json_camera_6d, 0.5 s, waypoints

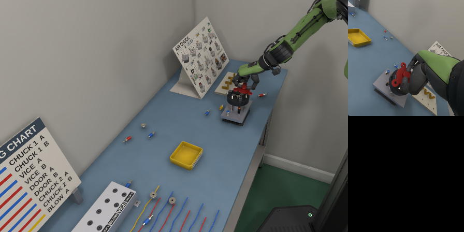R 299 -118 1216, -1 71 71, -94 -24 23, 9, tips 18 30 107, 18 62 108, 7 45 63, -10 43 56. Base. Camera 898, -7 -76 -65
{"arm": {"position": [0.299, -0.118, 1.216], "rotation": [-0.331, 0.663, -0.671, -0.944, -0.240, 0.229], "gripper": 0.009, "thumb": [0.018, 0.030, 0.107], "index": [0.018, 0.062, 0.108], "middle": [0.007, 0.045, 0.063], "ring": [-0.010, 0.043, 0.056]}, "base": [0.000, 0.000, 0.000]}

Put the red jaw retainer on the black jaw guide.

{"arm": {"position": [0.291, -0.116, 1.243], "rotation": [-0.154, 0.675, -0.722, -0.988, -0.098, 0.119], "gripper": 0.000, "thumb": [0.017, 0.034, 0.104], "index": [0.019, 0.057, 0.105], "middle": [0.007, 0.045, 0.063], "ring": [-0.010, 0.043, 0.055]}, "base": [0.000, 0.000, 0.000]}
